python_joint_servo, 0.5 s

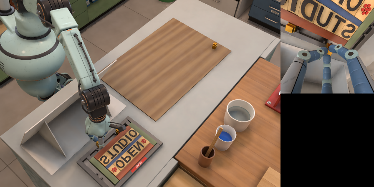R joints 97 61 56 5 63 74, -116 -670 66, -6 -1 -100, -99 -13 6, 7, tips 0 -7 146, 13 6 148, -12 6 148. Torso joints 279. Base. Camera -364 -1230 1116, 38 48 -79, 79 -61 1
arm.servo_j([1.688, 1.072, 0.974, 0.080, 1.093, 1.289])
arm.gripper.move(0.007)
arm.move_thumb(0.000, -0.007, 0.146)
arm.move_index(0.013, 0.006, 0.148)
arm.move_middle(-0.012, 0.006, 0.148)
torso.move(0.279)
base.move(0.000, 0.000, 0.000)

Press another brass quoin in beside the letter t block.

arm.servo_j([1.678, 1.139, 0.867, 0.059, 1.172, 1.285])
arm.gripper.move(0.000)
arm.move_thumb(0.000, -0.001, 0.143)
arm.move_index(-0.004, 0.000, 0.140)
arm.move_middle(0.003, 0.001, 0.140)
